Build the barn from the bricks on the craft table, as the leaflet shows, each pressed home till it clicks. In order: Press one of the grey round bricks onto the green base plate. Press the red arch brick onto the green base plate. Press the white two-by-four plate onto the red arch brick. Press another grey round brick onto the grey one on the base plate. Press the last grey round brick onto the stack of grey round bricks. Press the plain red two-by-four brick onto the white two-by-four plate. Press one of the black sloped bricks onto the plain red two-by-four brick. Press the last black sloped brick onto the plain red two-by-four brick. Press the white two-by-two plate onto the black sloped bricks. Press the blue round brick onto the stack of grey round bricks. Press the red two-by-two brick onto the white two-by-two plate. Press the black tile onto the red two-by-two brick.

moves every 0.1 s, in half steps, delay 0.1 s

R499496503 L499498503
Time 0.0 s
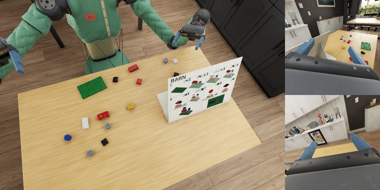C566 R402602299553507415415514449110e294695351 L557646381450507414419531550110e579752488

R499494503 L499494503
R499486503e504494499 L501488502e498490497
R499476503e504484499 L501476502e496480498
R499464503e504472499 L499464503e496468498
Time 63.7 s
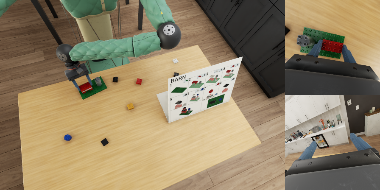C566 R401547299553507415415514449110e294639351 L425705348524588459414499448063e534631383

L501520502
L502512503
L502502503
hold
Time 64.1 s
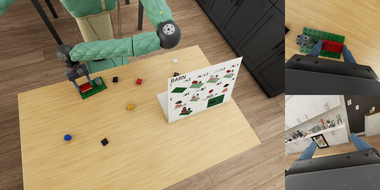C566 R401548299553507415415514449110e294639351 L425706348524588460414500448063e534630383

L502500503
hold
hold
L499498503500500500514
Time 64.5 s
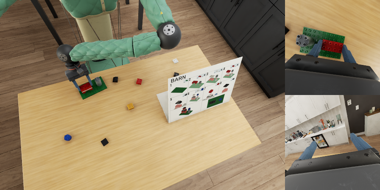C566 R401547299553507415415514449110e294639351 L425706348524588460414500448063e534630383

hold
L501496502
L502492503
L502482503
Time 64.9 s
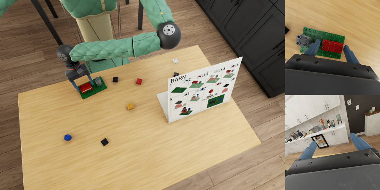C566 R401547299553507415415514449110e294639351 L425705348524588460414500448077e534630383

L502470503
L519450507500502500500
L539434513500506500500
L568438520500512500500e572452530
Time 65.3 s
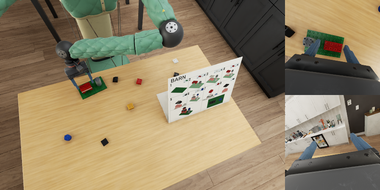C566 R401547299553507415415514449110e294639351 L429697349523588460413500450077e539625385

L590450528500514500477e594454546
L605464529500516500500e603458559
L605474529500518500500e604464568
L608480530499520498500e609468579
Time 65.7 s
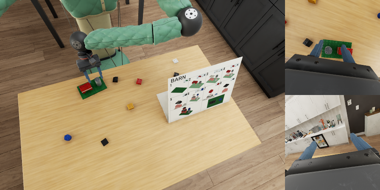C566 R402547299553507415415514448110e294639351 L449689354518588457408500460054e560615396

L606484531499518498500e603474585
L606490531500518500500e603476595
L606494531500518500500e597478601
L608494530499520498500e595478610
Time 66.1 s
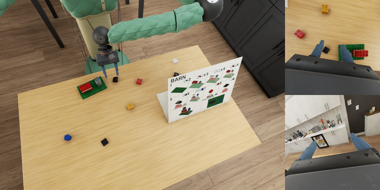C566 R401547299553507415415514449110e294639351 L470686359512588454404499473054e582609415

L607498533499520498500e587484615
L606498531500520500500e582484623
L606500531500518500500e575482626
L606504531500518500500e567484628
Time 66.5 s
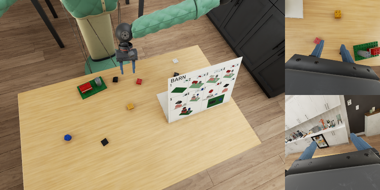C566 R402547299553507415415514448110e294639351 L493687365506588453401500487054e600605441

L606506531498518501500e557486632
L606508531497518499500e550488632
L606510531499520498500
L605510529500520500500
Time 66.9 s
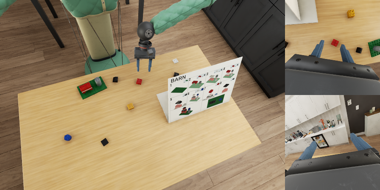C566 R402547299553507415415514448110e293639352 L515688371500587451400500501054e612602469

Re507506496 L606512531500518500500e524496621
L606514531498518501500e516496616
L605518532498518501500e508496604
L603520530500516500500e505496592
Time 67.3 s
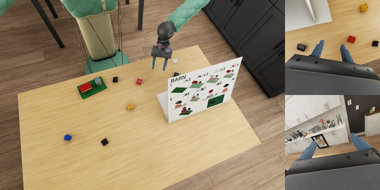C566 R402547299553507415415514449110e293639351 L537692376492587451401499514054e616602495

L605522529499516498500e502500587
L601526527499516498500e499504572
L596530526500514500500e497506557
L574526519500512500500
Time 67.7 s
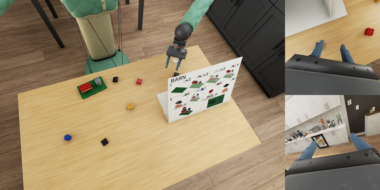C566 R402547299553507415415514449110e293639352 L558698381487587452403500525054e617602512

L554528513500508500500
L533522507499504498500
L518516502499502498500
L506508501
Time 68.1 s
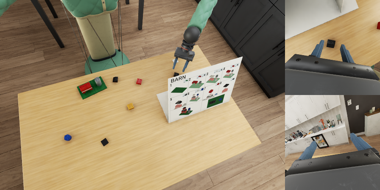C566 R402547299553507415415514449110e293639351 L566703383486587452404500529054e616603516

hold
L498498501500500500500
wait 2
L498498501
hold
L496498501
hold
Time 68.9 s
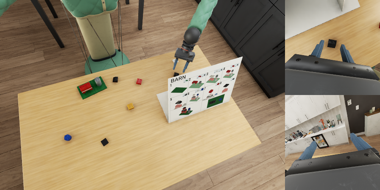C566 R402547299553507415415514449110e293639351 L567704383485587452404500529054e617604516

hold
hold
L495514496500498500500
L493532490500496500500
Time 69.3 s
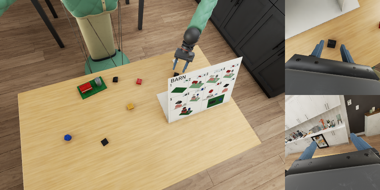C566 R402547299553507415415514449110e293639352 L566704382485587452404500529054e617604515

L492544488500496500500
L494544487500496500490e502510448
L495530492
L497514495
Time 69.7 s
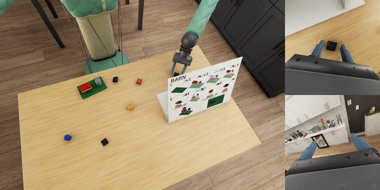C566 R402547299553507415415514449110e293639351 L565713379487587452404500526045e617606508

hold
hold
L499496503500500500476
hold
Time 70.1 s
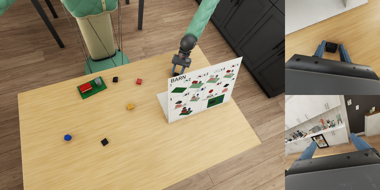C566 R402547299553507415415514449110e293639352 L565714379487587452404500526034e617606508

hold
hold
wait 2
L496486501
L491474497
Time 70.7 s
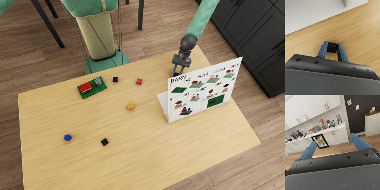C566 R402547299553507415415514449110e293639351 L565713379487587452404500526031e617606508

L466464484500506500500
L437462469500510500500e502488441
L412464460500514500500e500488416
L403470458500516500500e495486405
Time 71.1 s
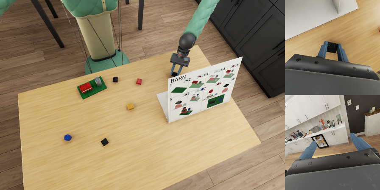C566 R402547300553507415415514449110e293639352 L556707375484587453405500531031e617604500

L394474459500518500500e494494403
L394478462500518500500e491498401
L391480464500518500500e487494396
L394480466498518501500e481490393
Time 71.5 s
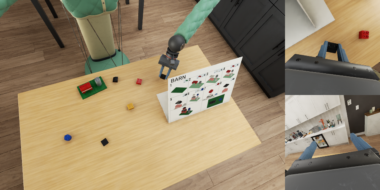C566 R402547299553507415415514449110e294639351 L532702366478587456410500544031e615602481

L392482470498518501500e479494399
L388484471500518500500e472502392
L390484471500518500500e469500394
L390482471500520500500e463498393
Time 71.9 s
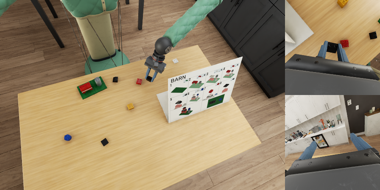C566 R402547299553507415415514449110e293639351 L513700360474587458415500553031e609601461

L391484476498520501500e457498394
L390486478498518501500e458498399
Re511504498 L389484479498518501500e450500397
L390484481500518500500e446502399
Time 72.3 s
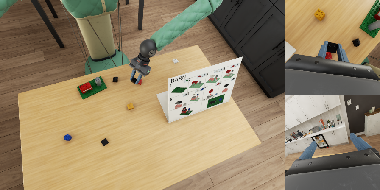C566 R401547299553507415415514449110e293639352 L490697355468587462423500564031e601600442

L388490485500518500500e442504400
L391486483500518500500e441500405
L390488486498518501500e434500407
L388490489498518501500e431502409
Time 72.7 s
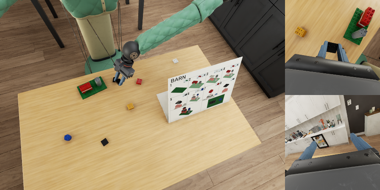C566 R401547299553507415415514449110e294639351 L467695351464587467432500574031e588600423

L387490492498518501500e430508414
L390490493500516500500e424508416
L390498496500516500500e420510418
L398498497500514500500e424512428
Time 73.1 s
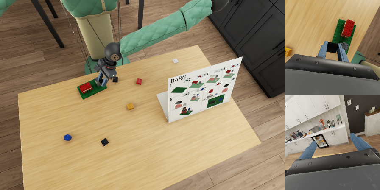C566 R401547299553507415415514449110e294639351 L444694350460587471442500581031e573601406

L415502501498512501500e437516443
L439506502499508503500e452520460
L463512505e468520473
L480510506
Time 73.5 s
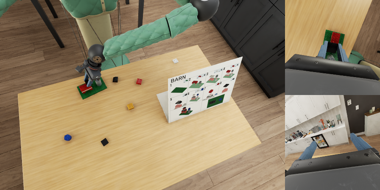C566 R401547299553507415415514449110e294639351 L427696349457587474448500585031e563603398

L493508504
L498504501
hold
hold
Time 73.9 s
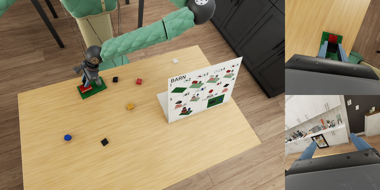C566 R402547299553507415415514449110e294639351 L426697350457587474448500585031e562605397

hold
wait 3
L503496505
hold
L503496505499500498500
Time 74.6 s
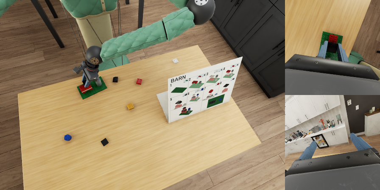C566 R401547299553507415415514449110e294639351 L426697350457587474448500585031e563605397

hold
hold
hold
hold
hold
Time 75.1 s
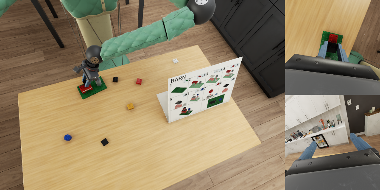C566 R401547299553507415415514449110e294639351 L426697350458587474448500585031e563605397

hold
L499506503
L498512501500502500500
L498512501
L499508503
L501508504
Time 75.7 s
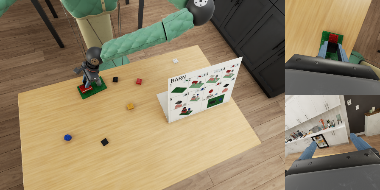C566 R401547299553507415415514449110e294639351 L426700350458587474449500586031e562606397

L499510503
L499512503
L499518503
L499520503
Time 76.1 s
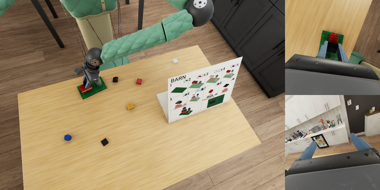C566 R401547299553507415415514449110e294639351 L426701350457587474449500586031e562608397

hold
L501508502
L501502502e494494494
L499500503
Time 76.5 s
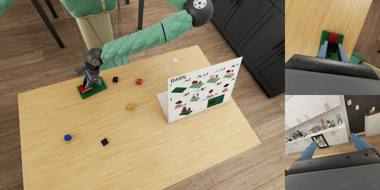C566 R401547299553507415415514449110e294640351 L426701350457587474449500586031e562608397

hold
L501498504
hold
L501498504500500500514
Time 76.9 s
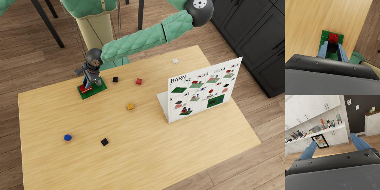C566 R401547299553507415415514449110e294639351 L426701350457587474449500586031e562607397

hold
hold
L499496503
L499492503
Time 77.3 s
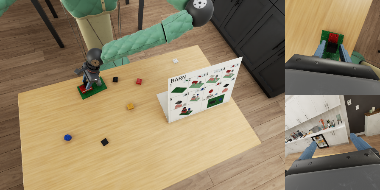C566 R401547299553507415415514449110e294639351 L426701350457587474449500586045e562607397

L499484503
L503474505
L518458510500504500500
L534450516500512500509
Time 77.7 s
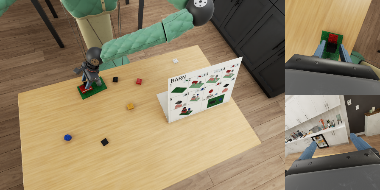C566 R401547299553507415415514449110e294639351 L427697350457587475450500586045e563604398

L560462526500522500500e544448538
L576484536502530499500e553460549
L587500539502532499500e558474556
L587508539500534500500e557492558
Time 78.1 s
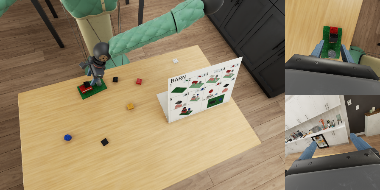C566 R401547299553507415415514449110e294639351 L439692355454587482464500593054e575595408

L586512540500534500500
L586518540502534499500
L586520540502534499500
L579524537500530500500e543532555
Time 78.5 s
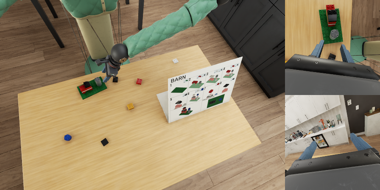C566 R401547299553507415415514449110e294639351 L459696363451587495490500599054e587597421

L563526531499524498500
L543526522499518498500
L521524515
L510520508500504500500
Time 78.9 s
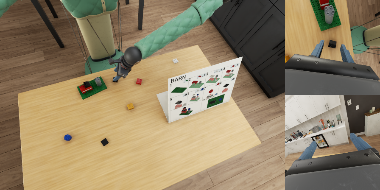C566 R402547299553507415415514449110e294640351 L468701367451587501502500600054e593601428

L502510503
L501504502
hold
hold
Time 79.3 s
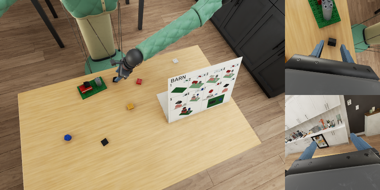C566 R401547299553507415415514449110e294640351 L469703368451587501503500600054e593603428

hold
hold
L495514503
L491532504500502500500
L486546504
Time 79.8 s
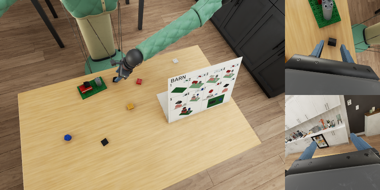C566 R401547299553507415415514449110e294640351 L468705368451587501503500600054e592605427

L486546504500502500490e481532474
L491530504
L497514502
L499504503
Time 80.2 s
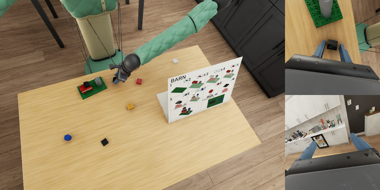C566 R401547299553507415415514449110e294640351 L466714368451587502505500600044e590608424

hold
hold
L501496502500500500475
hold
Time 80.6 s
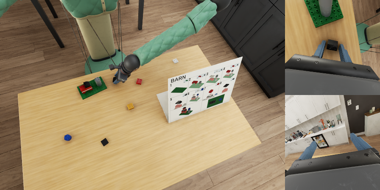C566 R401547299553507415415514449110e294640351 L466714368451587502504500600034e590609424

hold
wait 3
L499486503
L498470501
L488446496500496500500
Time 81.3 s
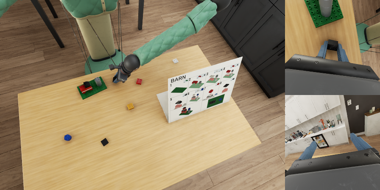C566 R402547299553507415415514449110e294640351 L466712368451587502505500600031e590607424

L472428490500490500500e485462481
L447420477500480500500
L426426467500472500500
L413440459500466500500
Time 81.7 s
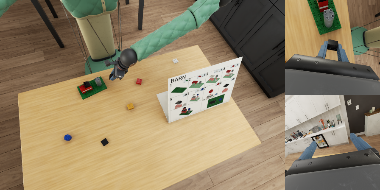C566 R401547299553507415415514449110e294640351 L456697363451587496492500600031e585597418

L409452456500464500500e430468426
L405462457498462501500e428474425
L405468457498462501500e420486425
L405478457498462501500e416502426
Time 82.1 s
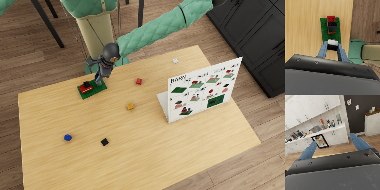C566 R401547299553507415415514449110e294639351 L437689354454587484466500594031e570591404

L411492458500466500500
L430512469500474500500
L457528482498484501500
L481528493
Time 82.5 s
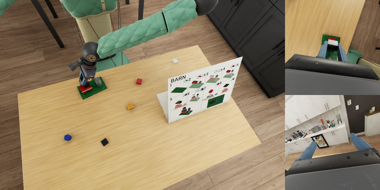C566 R401547299553507415415514449110e294639351 L422690347458588476450500587031e557596393

L494520499
L501512502
hold
L499500503
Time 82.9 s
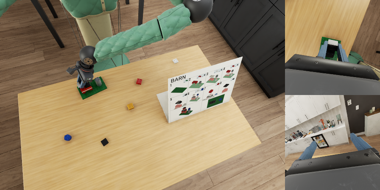C566 R402547299553507415415514449110e294639351 L421695347458587475449500586031e556599393

hold
hold
hold
hold
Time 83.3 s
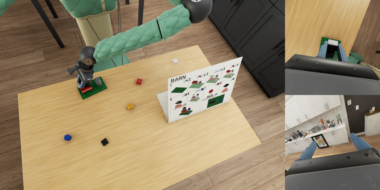C566 R401547299553507415415514449110e294639351 L421695347458587475449500586031e556599392

hold
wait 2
L502502503
L504506502e492504495
L504510502
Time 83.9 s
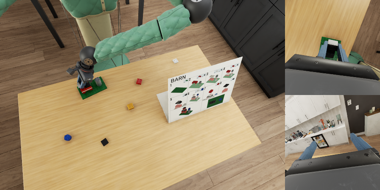C566 R401547299553507415415514449110e294639351 L421696346458587475449500586031e556600392

L502512503
L501514504
L503512505
L502508503
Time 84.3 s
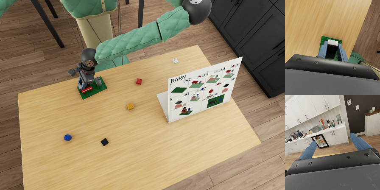C566 R401547299553507415415514449110e294639351 L421699347458587475449500586031e556602392

L502506503
L501508504
L501510504
L499514503
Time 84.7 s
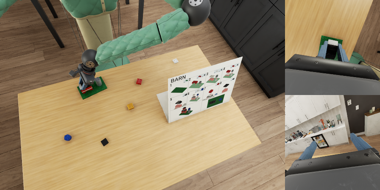C566 R401547299553507415415514449110e294639351 L421701347458587475449500586031e556603392

L499518503
L499518503
L499518503502500499500
L499510503e490498492
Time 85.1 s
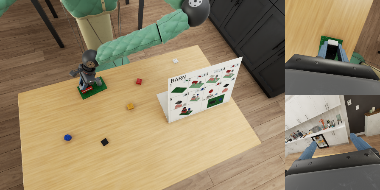C566 R401547299553507415415514449110e294640351 L421701347458587475449500586031e556604392

L499502503e491496494
L499500503
R502494506
hold
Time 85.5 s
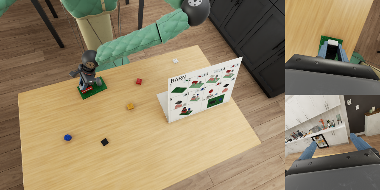C566 R401547299553507415415514449110e294639351 L421701347458587475449500586031e556603392

hold
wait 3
L501510504
L501520504
L499524503
